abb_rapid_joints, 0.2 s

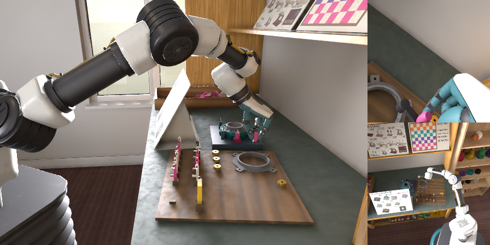R joints -28 133 70 -77 49 -110, 537 -563 143, 1 0 -100, 42 -91 0, 3, tips 16 34 123, 16 58 125, 7 45 63, -10 43 56, -22 42 51. Torso joints 237. Base. Camera -270 -676 477, 86 39 -34, 41 -91 -2
MoveAbsJ [-28.4,132.8,70.0,-77.0,48.7,-110.0], vmax, fine, tool0;
g_MoveTo 2.9;
Set_thumb [16.1,34.0,123.4];
Set_index [15.8,58.3,125.4];
Set_middle [6.7,45.4,62.6];
Set_ring [-10.5,43.1,56.1];
Set_little [-22.0,41.6,51.2];
Set_torso [237.0];
Set_base [0.0,0.0,0.0];

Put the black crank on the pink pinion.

MoveAbsJ [-28.3,132.7,70.1,-77.2,48.7,-109.9], vmax, fine, tool0;
g_MoveTo 0.0;
Set_thumb [17.1,49.0,118.4];
Set_index [18.9,41.5,119.0];
Set_middle [6.7,45.0,62.8];
Set_ring [-10.7,43.5,56.0];
Set_little [-21.3,40.8,52.0];
Set_base [-1.1,-20.7,6.3];
